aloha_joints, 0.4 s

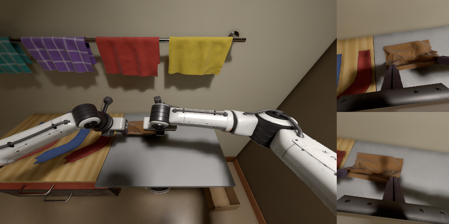R joints 74 9 -88 93 47 -83 83, 525 44 836, 48 7 -88, 4 -100 -6, 2. L joints 54 54 -63 116 49 -76 56, 521 228 836, 48 -8 -88, -3 -100 7, 2. Torso joints 324. Base. Head 0 42. Camera 153 0 1300, 74 0 -67, 0 -100 0
[0.937, 0.948, -1.094, 2.017, 0.857, -1.322, 0.980, 0.01, 1.298, 0.162, -1.533, 1.623, 0.814, -1.448, 1.457, 0.02, 0.324, 0.000, 0.000, 0.000, 0.002, 0.733]

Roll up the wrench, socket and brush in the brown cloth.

[1.009, 0.895, -1.059, 1.871, 1.004, -1.346, 0.854, 0.00, 1.339, 0.166, -1.484, 1.510, 0.938, -1.390, 1.328, 0.03, 0.322, 0.000, 0.000, 0.000, 0.001, 0.733]
